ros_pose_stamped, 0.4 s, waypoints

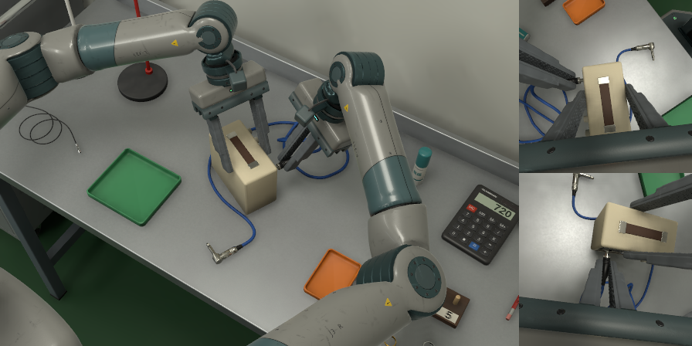R 663 -72 92, -18 34 -92, 43 87 24, 11. L 619 -6 109, -17 -34 -93, -90 44 0, 70. Camera -10 -438 1134, 49 31 -82, 54 -84 0
right_pose: {position: {x: 0.6633, y: -0.0716, z: 0.0920}, orientation: {x: -0.205, y: -0.959, z: -0.150, w: 0.127}}
right_gripper: {position: 0.0115}
left_pose: {position: {x: 0.6185, y: -0.0064, z: 0.1094}, orientation: {x: 0.518, y: -0.834, z: 0.101, w: 0.162}}
left_gripper: {position: 0.0699}

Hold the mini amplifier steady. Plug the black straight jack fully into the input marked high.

right_pose: {position: {x: 0.6478, y: -0.0624, z: 0.0907}, orientation: {x: -0.197, y: -0.958, z: -0.155, w: 0.141}}
right_gripper: {position: 0.0000}
left_pose: {position: {x: 0.6247, y: -0.0091, z: 0.1124}, orientation: {x: 0.528, y: -0.828, z: 0.116, w: 0.150}}
left_gripper: {position: 0.0598}
